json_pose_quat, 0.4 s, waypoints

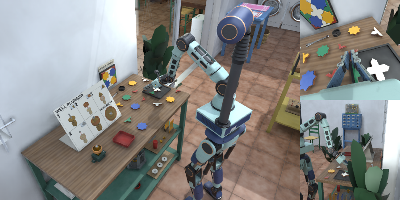R 672 130 59, 73 26 -63, 32 -95 -1, 9. Base. Camera -627 1073 1153, 64 -48 -61, -60 -80 0
{"arm": {"position": [0.672, 0.130, 0.059], "rotation": [0.076, -0.890, -0.145, -0.425], "gripper": 0.009}, "base": [0.000, 0.000, 0.000]}

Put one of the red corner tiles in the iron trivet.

{"arm": {"position": [0.673, 0.129, 0.046], "rotation": [0.074, -0.894, -0.141, -0.420], "gripper": 0.000}}
